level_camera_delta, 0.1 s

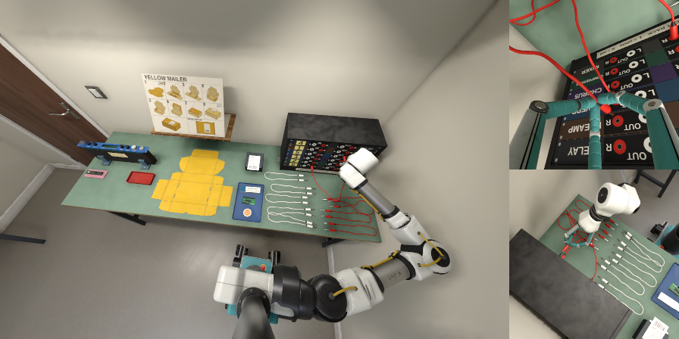R 517 775 485, 38 81 45, -48 -25 84, 1, tips 0 -3 200, 11 6 200, -4 4 200. Base. Camera 1862, 0 86 51, 100 1 0

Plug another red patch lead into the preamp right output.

R499500502515494497499t500509497i489495496m511493495 B500500500
